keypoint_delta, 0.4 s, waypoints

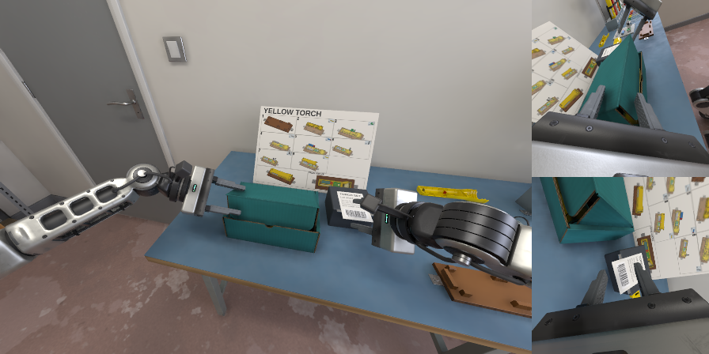R 222 321 298, -17 65 74, 15 -73 67, 48. L -71 312 337, 92 37 10, -13 55 -82, 53. Base. Camera 1243, 0 58 81, 100 0 0

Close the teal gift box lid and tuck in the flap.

R483506488566495511559502497 L501502496494497477496527483 B500500500
